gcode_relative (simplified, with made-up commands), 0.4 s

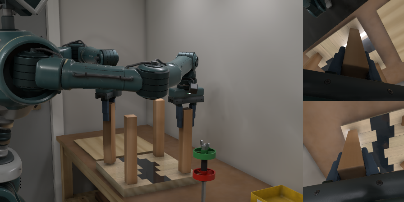R 556 -163 204, 0 0 -100, -100 5 0, 34. L 360 41 205, 0 0 -100, 74 67 0, 34. Base. Camera -154 -1319 549, 44 88 -20, 89 -45 0

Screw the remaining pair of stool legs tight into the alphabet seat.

T1 G91 G1 X0.4 Y0.0 Z0.0 A0.1 B0.0 C4.2 S27.9
T2 G91 G1 X-0.1 Y0.3 Z-0.1 A0.0 B0.0 C4.4 S27.9
